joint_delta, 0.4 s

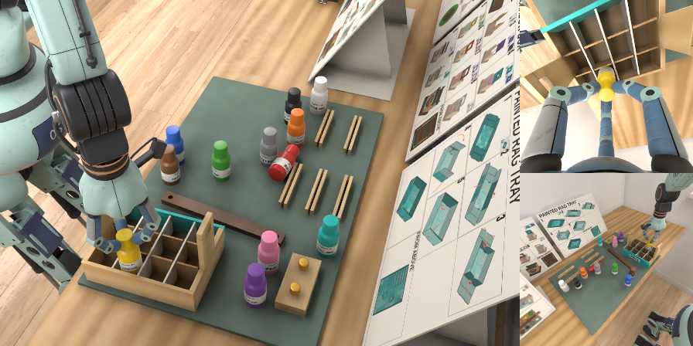R joints 39 27 109 9 37 7, 350 -294 123, 1 0 -100, 61 -79 0, 21, tips 0 -18 146, 16 9 145, -16 9 146. Torso joints 270. Base. Camera 676 -772 821, -17 68 -72, 97 26 2

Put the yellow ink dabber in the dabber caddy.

R498531504508465493486t500500499i500500500m500500499 B500500500
